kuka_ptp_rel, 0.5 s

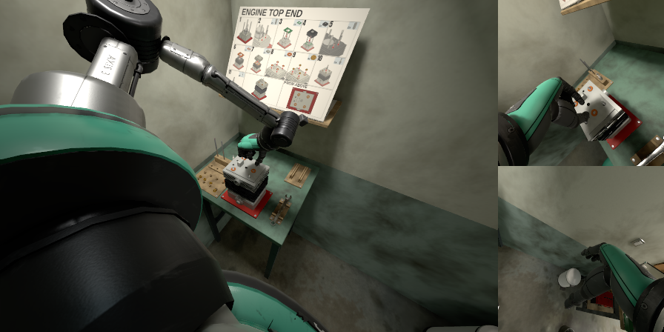R joints 18 73 28 112 78 -103 14, 378 -440 493, 0 0 -100, 100 0 0, 96, tips 15 -12 123, 21 106 124, 4 106 125, -13 107 122, -28 104 102. L joints -52 129 34 123 74 -92 149, 382 333 244, 1 7 -100, -10 -99 -7, 7, tips 15 -31 125, 15 -63 126, 6 -44 74, -10 -40 66, -21 -39 60. Torso joints 405. Base. Head 43 45. Camera 64 55 641, 51 48 -71, 68 -73 -1

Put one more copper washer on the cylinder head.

R: PTP_REL {A1 -0.01, A2 -0.03, A3 0.06, A4 0.04, A5 -0.01, A6 -0.05, A7 0.01}
L: GRIP(50.2)
L: SET_thumb({thumb_x 0.0, thumb_y 31.8, thumb_z 0.8})
L: SET_index({index_x -0.5, index_y -34.3, index_z 0.4})
